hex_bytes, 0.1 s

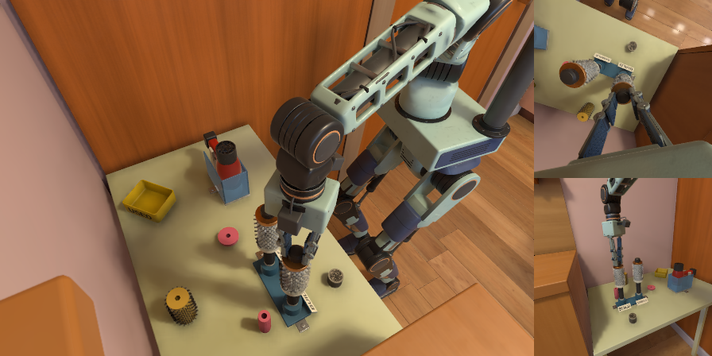R 42 569 320, 0 100 0, 90 0 -44, 28. Camera 1606, -2 76 65, 100 2 0

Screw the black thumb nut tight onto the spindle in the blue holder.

8008008007FB7F8842FFF
